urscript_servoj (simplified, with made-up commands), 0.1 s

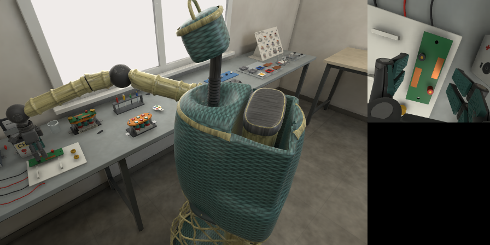R joints 105 -9 63 52 120 78 -7, 872 254 917, 0 0 -100, 87 -49 0, 80. Torso joints 566. Base. Camera -150 647 1637, 37 -73 -58, -90 -43 -3
servoj([1.8368, -0.1560, 1.1016, 0.9019, 2.1010, 1.3570, -0.1242])
rq_move(73)
set_torso([0.566])
set_base([0.000, 0.000, 0.0000])

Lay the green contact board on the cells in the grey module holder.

servoj([1.8205, -0.1562, 1.0936, 0.9068, 2.0926, 1.3403, -0.1135])
rq_move(102)
